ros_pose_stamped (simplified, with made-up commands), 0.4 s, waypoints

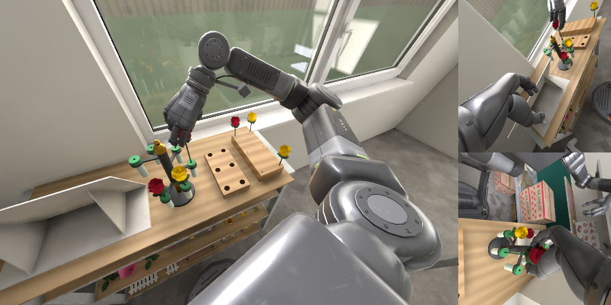R 407 -136 301, 37 17 -91, -56 82 -7, 39, tips 15 19 124, 23 72 125, 7 73 125, -10 41 61, -21 41 55. L 313 298 402, 0 0 -100, -71 71 0, 46, tips 15 -16 124, 24 -77 125, 6 -78 125, -10 -40 66, -21 -39 59. Base. Head -35 47. Camera 57 -45 590, 56 -40 -73, -58 -82 0
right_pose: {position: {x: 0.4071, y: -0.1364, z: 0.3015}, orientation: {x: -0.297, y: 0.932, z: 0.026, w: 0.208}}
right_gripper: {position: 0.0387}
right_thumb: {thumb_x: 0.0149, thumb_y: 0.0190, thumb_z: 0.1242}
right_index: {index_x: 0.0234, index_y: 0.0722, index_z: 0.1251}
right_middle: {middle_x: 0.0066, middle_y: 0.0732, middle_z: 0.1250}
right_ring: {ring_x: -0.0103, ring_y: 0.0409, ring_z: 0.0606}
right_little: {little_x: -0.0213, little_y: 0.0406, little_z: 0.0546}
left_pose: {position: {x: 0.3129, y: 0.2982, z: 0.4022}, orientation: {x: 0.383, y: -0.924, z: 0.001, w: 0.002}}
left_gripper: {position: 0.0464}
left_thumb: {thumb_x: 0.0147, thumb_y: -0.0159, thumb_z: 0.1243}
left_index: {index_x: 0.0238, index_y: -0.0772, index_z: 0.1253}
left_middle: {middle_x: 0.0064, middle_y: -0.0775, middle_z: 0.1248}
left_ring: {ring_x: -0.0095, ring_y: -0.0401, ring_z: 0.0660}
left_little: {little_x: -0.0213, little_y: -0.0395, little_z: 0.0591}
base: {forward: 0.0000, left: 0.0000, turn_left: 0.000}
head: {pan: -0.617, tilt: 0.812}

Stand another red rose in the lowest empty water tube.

right_pose: {position: {x: 0.4080, y: -0.1372, z: 0.2671}, orientation: {x: -0.301, y: 0.931, z: 0.030, w: 0.205}}
right_gripper: {position: 0.0237}
right_thumb: {thumb_x: 0.0151, thumb_y: 0.0230, thumb_z: 0.1242}
right_index: {index_x: 0.0232, index_y: 0.0710, index_z: 0.1248}
right_middle: {middle_x: 0.0066, middle_y: 0.0715, middle_z: 0.1245}
right_ring: {ring_x: -0.0105, ring_y: 0.0410, ring_z: 0.0608}
right_little: {little_x: -0.0207, little_y: 0.0405, little_z: 0.0545}
left_pose: {position: {x: 0.3128, y: 0.2981, z: 0.4022}, orientation: {x: 0.383, y: -0.924, z: 0.000, w: 0.001}}
left_gripper: {position: 0.0466}
left_thumb: {thumb_x: 0.0148, thumb_y: -0.0157, thumb_z: 0.1245}
left_index: {index_x: 0.0238, index_y: -0.0770, index_z: 0.1253}
left_middle: {middle_x: 0.0064, middle_y: -0.0774, middle_z: 0.1249}
left_ring: {ring_x: -0.0095, ring_y: -0.0401, ring_z: 0.0659}
left_little: {little_x: -0.0211, little_y: -0.0395, little_z: 0.0591}
